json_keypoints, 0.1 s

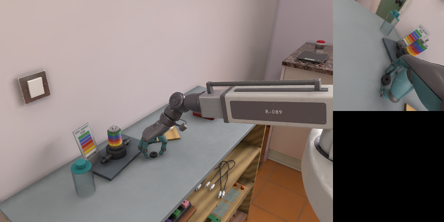R 641 -83 874, 0 -1 -100, 85 52 -1, 42, tips 15 19 121, 24 74 123, 6 76 122, -9 31 78, -19 32 70. Base. Camera 328 713 1535, 27 -83 -48, -95 -31 -1
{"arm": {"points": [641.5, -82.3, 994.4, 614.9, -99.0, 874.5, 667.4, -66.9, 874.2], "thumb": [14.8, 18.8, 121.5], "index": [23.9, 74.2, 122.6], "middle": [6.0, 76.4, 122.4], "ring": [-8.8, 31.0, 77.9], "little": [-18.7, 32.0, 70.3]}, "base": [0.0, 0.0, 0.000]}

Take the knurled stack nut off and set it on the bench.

{"arm": {"points": [641.6, -81.3, 995.5, 625.4, -91.7, 875.6, 657.2, -72.3, 875.4], "thumb": [16.8, 36.8, 117.5], "index": [22.9, 65.2, 121.6], "middle": [6.0, 67.4, 120.4], "ring": [-8.8, 30.0, 74.2], "little": [-16.7, 31.0, 66.5]}, "base": [0.1, 0.0, 0.000]}
